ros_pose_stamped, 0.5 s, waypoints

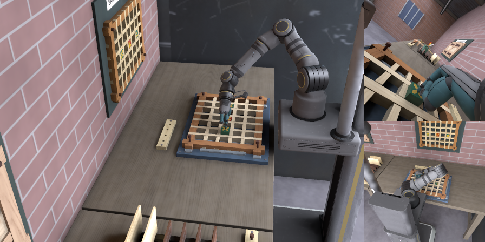R 399 74 55, -4 33 -94, 18 93 32, 0, tips 18 36 68, 15 36 103, 5 37 63. Base. Camera 284 1618 1072, 16 -83 -54, -98 -18 -2
pose: {position: {x: 0.3993, y: 0.0737, z: 0.0553}, orientation: {x: -0.085, y: -0.982, z: -0.167, w: 0.032}}
gripper: {position: 0.0000}
thumb: {thumb_x: 0.0177, thumb_y: 0.0363, thumb_z: 0.0676}
index: {index_x: 0.0154, index_y: 0.0363, index_z: 0.1032}
middle: {middle_x: 0.0052, middle_y: 0.0367, middle_z: 0.0625}
base: {forward: 0.0000, left: 0.0000, turn_left: 0.000}

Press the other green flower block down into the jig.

pose: {position: {x: 0.3986, y: 0.0729, z: 0.0443}, orientation: {x: -0.085, y: -0.981, z: -0.173, w: 0.031}}
thumb: {thumb_x: 0.0177, thumb_y: 0.0373, thumb_z: 0.0676}
index: {index_x: 0.0144, index_y: 0.0381, index_z: 0.1041}
middle: {middle_x: 0.0054, middle_y: 0.0366, middle_z: 0.0627}
base: {forward: 0.0000, left: -0.0001, turn_left: 0.000}
